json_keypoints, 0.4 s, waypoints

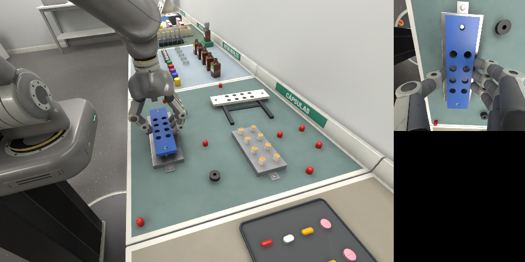R 363 -6 54, 0 0 -100, 100 -2 0, 51, tips 0 -38 175, 30 36 178, 0 36 178, -30 36 178. Base. Camera 361 -472 407, 18 74 -65, 96 -28 -6
{"arm": {"points": [363.4, -6.6, 174.0, 327.3, -5.6, 54.2, 398.4, -7.3, 53.9], "thumb": [0.0, -38.0, 175.3], "index": [30.3, 36.4, 177.9], "middle": [0.0, 36.4, 177.8], "ring": [-30.3, 36.4, 177.8]}, "base": [0.0, 0.0, 0.000]}

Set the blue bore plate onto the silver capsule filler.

{"arm": {"points": [363.3, -6.6, 165.6, 334.7, -5.8, 45.7, 391.0, -7.0, 45.5], "thumb": [0.0, -25.0, 172.2], "index": [30.3, 28.8, 176.6], "middle": [0.0, 29.0, 176.6], "ring": [-30.3, 29.1, 176.6]}}
